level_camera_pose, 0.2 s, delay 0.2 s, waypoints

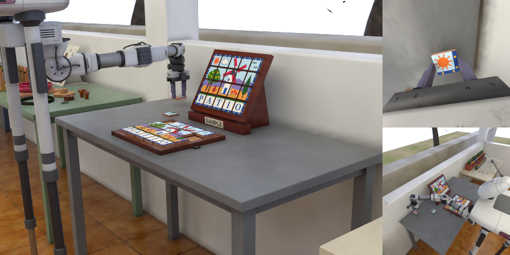R -74 455 2397, 0 100 1, 74 -1 68, 55. Base. Camera 512, -1 25 97, 100 3 0
R481614849500600501574499568055 B500500500

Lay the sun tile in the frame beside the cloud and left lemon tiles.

R479609827500600500551500586050
